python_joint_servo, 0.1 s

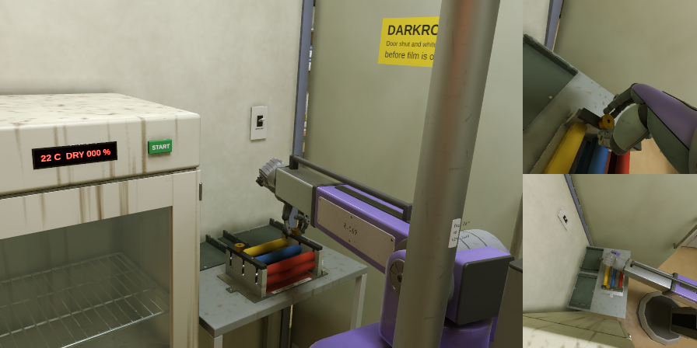R joints 7 88 200 -36 -82 82, 747 -186 110, -1 1 -100, 8 -100 -1, 30, tips 15 23 121, 24 68 123, 6 70 123, -8 28 65, -17 31 56. Torso joints 695. Base. Camera -357 568 652, 84 -47 -26, -48 -88 5
arm.servo_j([0.118, 1.530, 0.200, -0.626, -1.432, 1.426])
arm.gripper.move(0.030)
arm.move_thumb(0.015, 0.023, 0.121)
arm.move_index(0.024, 0.068, 0.123)
arm.move_middle(0.006, 0.070, 0.123)
arm.move_ring(-0.008, 0.028, 0.065)
arm.move_little(-0.017, 0.031, 0.056)
torso.move(0.695)
base.move(0.000, 0.000, 0.000)

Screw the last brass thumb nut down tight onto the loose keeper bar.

arm.servo_j([0.158, 1.526, 0.155, -0.524, -1.136, 0.989])
arm.gripper.move(0.031)
arm.move_thumb(0.015, 0.024, 0.121)
arm.move_index(0.024, 0.070, 0.123)
arm.move_ring(-0.009, 0.030, 0.074)
arm.move_little(-0.017, 0.032, 0.066)
